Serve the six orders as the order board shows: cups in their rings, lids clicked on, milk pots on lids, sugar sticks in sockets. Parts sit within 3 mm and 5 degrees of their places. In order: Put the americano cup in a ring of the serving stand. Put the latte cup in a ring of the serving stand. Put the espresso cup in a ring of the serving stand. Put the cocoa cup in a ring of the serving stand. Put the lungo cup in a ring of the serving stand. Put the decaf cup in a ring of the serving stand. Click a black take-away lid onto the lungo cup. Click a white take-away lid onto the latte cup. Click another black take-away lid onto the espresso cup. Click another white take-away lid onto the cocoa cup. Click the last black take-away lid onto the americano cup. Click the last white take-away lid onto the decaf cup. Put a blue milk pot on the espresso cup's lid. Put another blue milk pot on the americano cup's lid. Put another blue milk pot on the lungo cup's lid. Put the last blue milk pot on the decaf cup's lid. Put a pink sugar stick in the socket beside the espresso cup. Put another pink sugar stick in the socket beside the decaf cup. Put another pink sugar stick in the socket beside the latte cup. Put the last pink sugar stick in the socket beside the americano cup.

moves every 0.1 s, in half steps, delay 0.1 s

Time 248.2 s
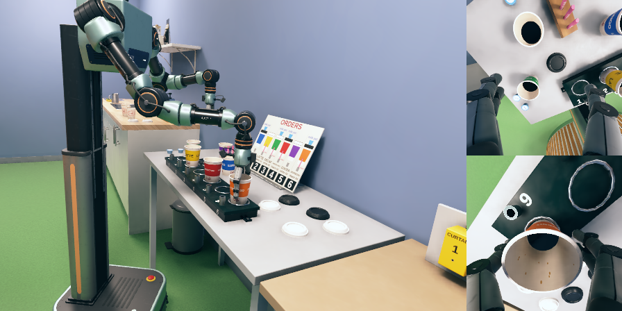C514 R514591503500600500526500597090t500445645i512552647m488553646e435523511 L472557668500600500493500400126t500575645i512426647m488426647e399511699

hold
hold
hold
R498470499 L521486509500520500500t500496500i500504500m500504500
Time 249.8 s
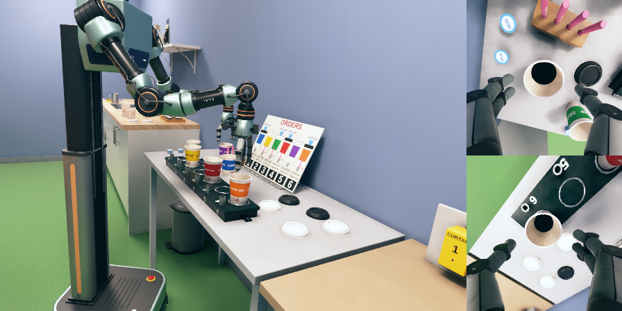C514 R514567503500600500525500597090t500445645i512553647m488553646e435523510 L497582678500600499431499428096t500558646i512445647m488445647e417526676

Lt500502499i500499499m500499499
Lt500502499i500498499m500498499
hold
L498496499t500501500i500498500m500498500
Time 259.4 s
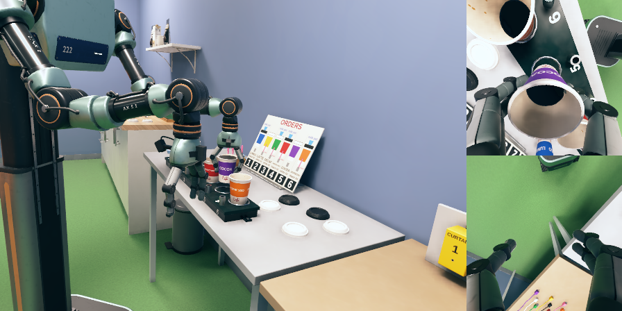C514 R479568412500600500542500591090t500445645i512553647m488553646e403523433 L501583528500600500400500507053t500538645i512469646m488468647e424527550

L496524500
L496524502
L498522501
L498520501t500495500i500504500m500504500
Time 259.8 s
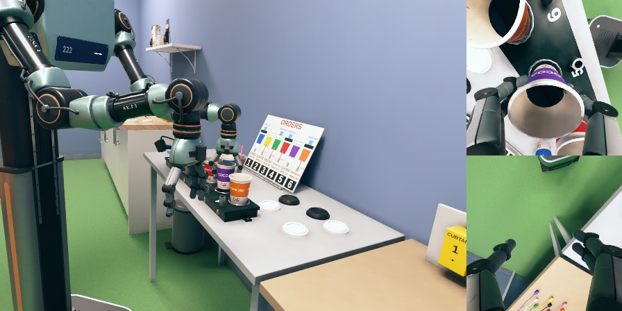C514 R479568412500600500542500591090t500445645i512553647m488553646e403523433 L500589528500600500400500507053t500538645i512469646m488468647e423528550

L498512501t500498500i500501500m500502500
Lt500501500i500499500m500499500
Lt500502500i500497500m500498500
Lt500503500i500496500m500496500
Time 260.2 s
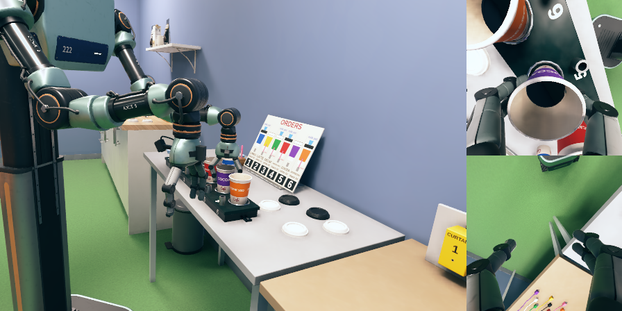C514 R479567412500600500542500591090t500445645i512553647m488553646e403523433 L501592528500600500400500507054t500539645i512468646m488468647e424528550

Lt500504500i500496500m500495500
Lt500511500i500486500m500486500
Lt500515500i500482500m500482500
Lt500510500i500484500
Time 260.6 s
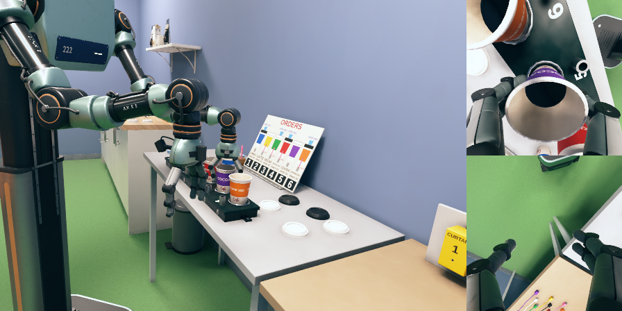C514 R479568412500600500542500591090t500445645i512553647m488553646e403523433 L501592528500600500400500507065t500544646i512463646m488462647e424528550

Lt500505500
hold
hold
hold
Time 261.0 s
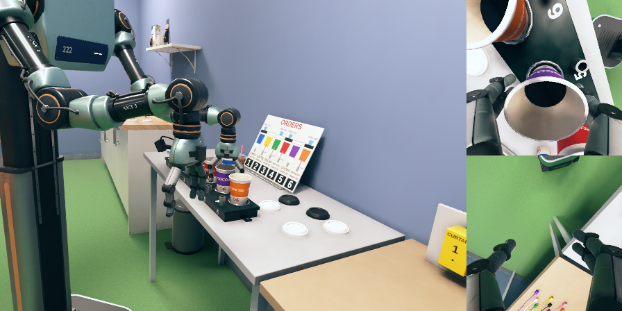C514 R479568412500600500542500591090t500445645i512553647m488553646e403523433 L501592528500600500400500507090t500554646i512447646m488447647e424528550

hold
hold
hold
L498470501
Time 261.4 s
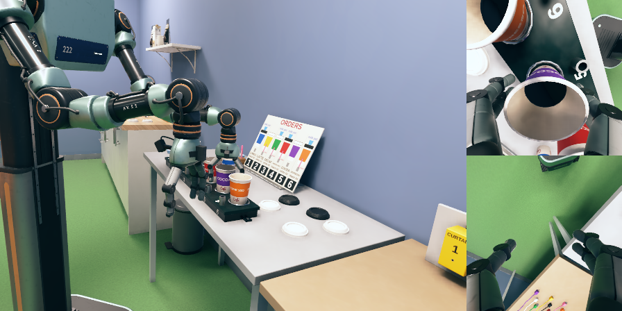C514 R479568412500600500542500591090t500445645i512553647m488553646e403523433 L501592528500600500400500507090t500554646i512447646m488447647e424528550

L498440501
L498416501
L496414506t500502500i500498500m500498500
L500430531
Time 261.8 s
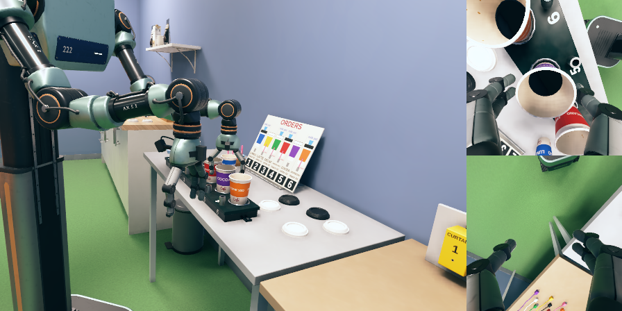C514 R479568412500600500542500591090t500445645i512553647m488553646e403523433 L501582528500600500400500507091t500554646i512447646m488447647e423528549

L499456563501500502500
L499478594
L500488611
L501494622
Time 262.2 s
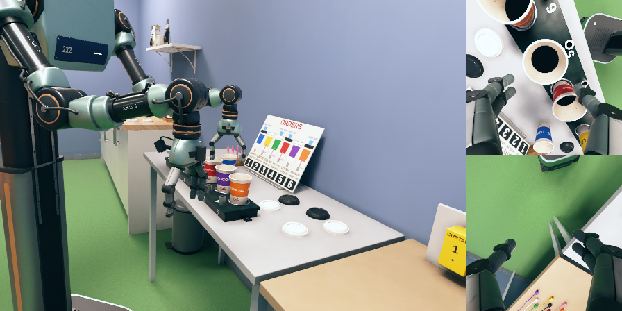C514 R479568412500600500542500591090t500445645i512553647m488553646e403523433 L501572538500600500400500507094t500556646i512445646m488445647e424529557

L501496617
L500498615
L500498615
L500498620502500499500
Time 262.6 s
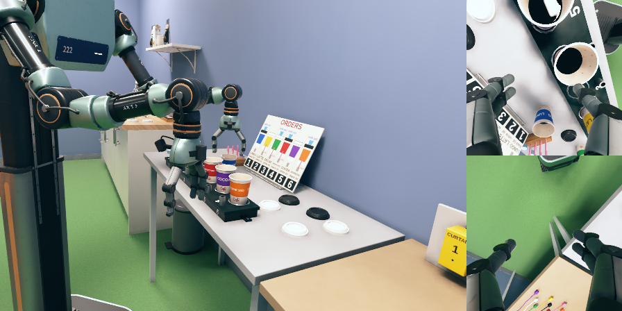C514 R479567412500600500542500591090t500445645i512553647m488553646e403523433 L501571563500600500400500507094t500556646i512445646m488445647e424528577

L499500618
L500502615
L498508616
L498520612
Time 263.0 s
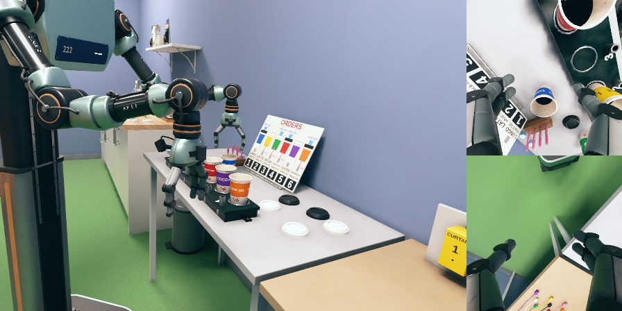C514 R479567412500600500542500591090t500445645i512553647m488553646e403523433 L502572587500600500400500507094t500556646i512445646m488445647e423523596

L499530605
L498542574
L499546545
L497532517
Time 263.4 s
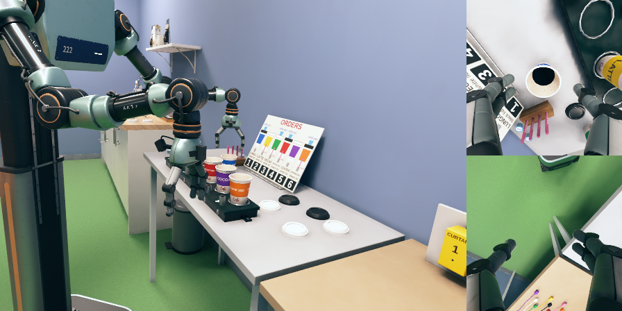C514 R479567413500600500542500591090t500445645i512553647m488553646e403523433 L502578608500600500400500507094t500556646i512445646m488445647e422517606

hold
hold
L497496499
hold
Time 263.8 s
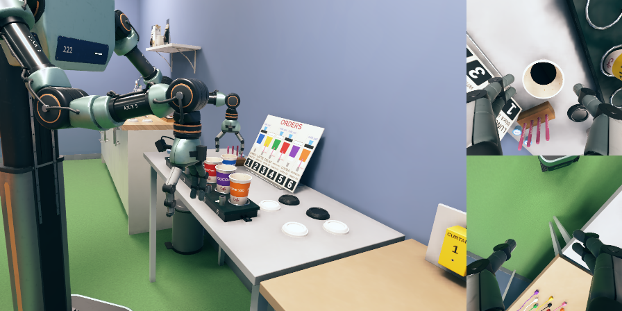C514 R479568412500600500542500591090t500445645i512553647m488553646e403523433 L502583611500600500400500507094t500556646i512445646m488445647e422517606

L498500501
L500516500
L502534499
L499546498
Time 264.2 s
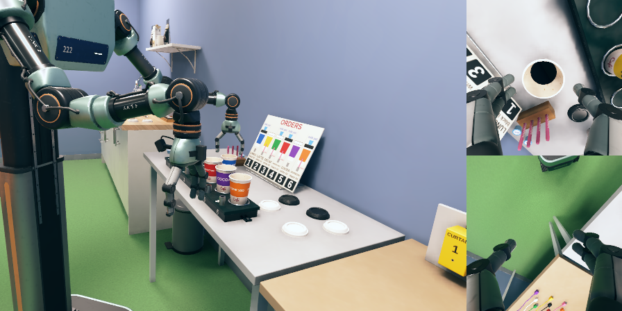C514 R479567412500600500542500591090t500445645i512553647m488553646e403523433 L502584611500600500400500507094t500556646i512445646m488445647e423517605

L497548499500500500500t500494500i500505500m500504500
L497546499t500487500i500512500m500511500
L497546499i500512500m500511500
L497544499i500512500m500511500
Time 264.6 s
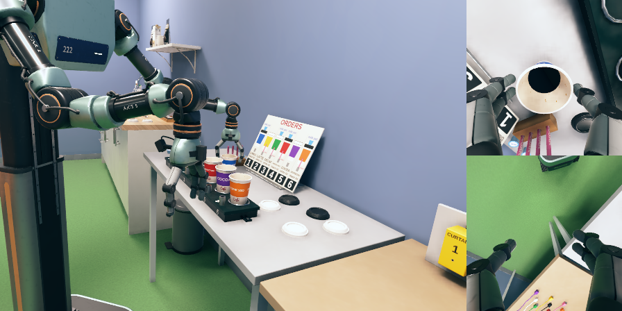C514 R479567412500600500542500591090t500445645i512553647m488553646e403523433 L503594611500600500400500507085t500551646i512449646m488449647e425519601

L497536499t500496500i500512500m500512500
L497518499t500497500i500511500m500512500
L497504499t500495500i500505500m500505500
Lt500491500i500499500m500505500
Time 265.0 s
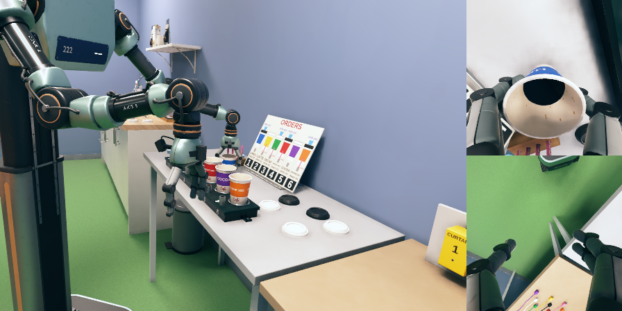C514 R479568412500600500542500591090t500445645i512553647m488553646e403523433 L503602611500600500400500507063t500543646i512463647m488463647e428519597

Lt500499500i500501500m500501500
Lt500497499i500505499m500504499
Lt500497499i500507499m500506499
Lt500494499i500508499m500507499
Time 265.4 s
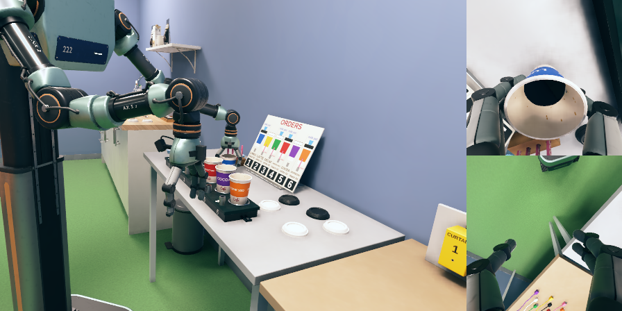C514 R479567412500600500542500591090t500445645i512553647m488553646e403523433 L503602611500600500400500507059t500540646i512465646m488465647e428519597

Lt500493499
hold
hold
hold
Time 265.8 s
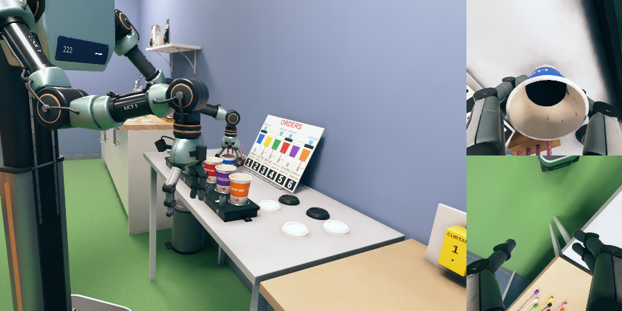C514 R479567412500600500542500591090t500445645i512553647m488553646e403523433 L503602611500600500400500507056t500540645i512467646m488467647e428519597

hold
L496494497
hold
hold
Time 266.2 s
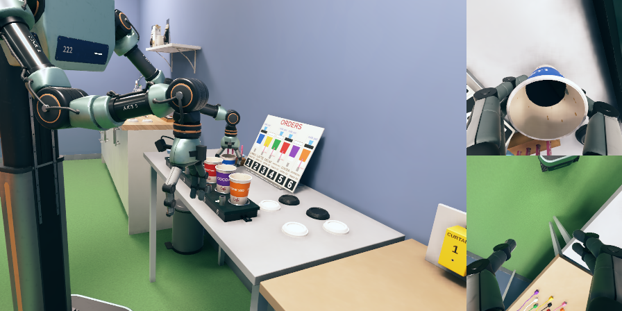C514 R479567412500600500542500591090t500445645i512553647m488553646e403523433 L503602611500600500400500507055t500540645i512467646m488467647e428519597

hold
L497488499
L496476500
L491456500
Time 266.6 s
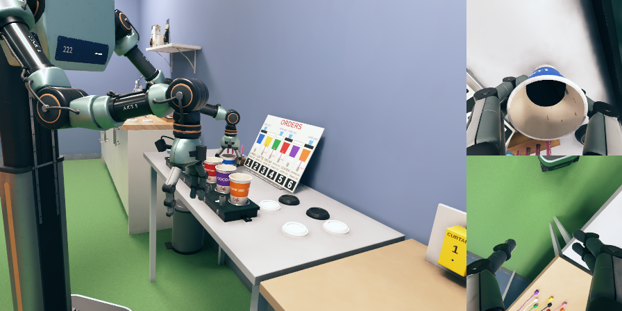C514 R479567412500600500542500591090t500445645i512553647m488553646e403523433 L503602611500600500400500507055t500540645i512468646m488468647e427519598

L483440502
L470438503
L455450504
L449466505
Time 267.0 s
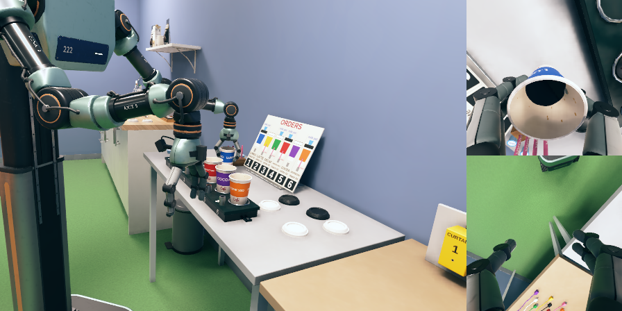C514 R479567412500600500542500591090t500445645i512553647m488553646e403523433 L500591611500600501400500507055t500539645i512468646m488468647e421519604

L455482504
L472492502t500493499i500506499m500505499
L488496499
hold
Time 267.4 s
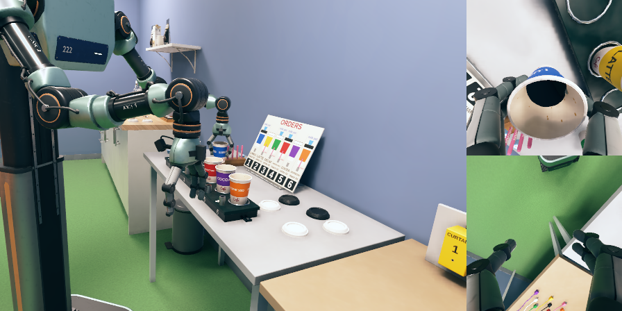C514 R479567413500600500542500591090t500445645i512553647m488553646e403523433 L492587612500600500400500507055t500539645i512468646m488468647e412518612

hold
hold
L497496499 B494505500
B485513500
